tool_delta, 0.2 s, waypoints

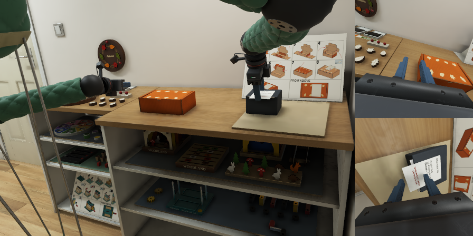R 281 295 1055, 18 93 33, 44 -37 82, 51. L -262 262 1267, 41 21 89, 91 -2 -42, 31. Base. Camera 400, -3 33 94, 100 9 0

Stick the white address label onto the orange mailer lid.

R500501513500500500500 L500500500500500500500 B500500500
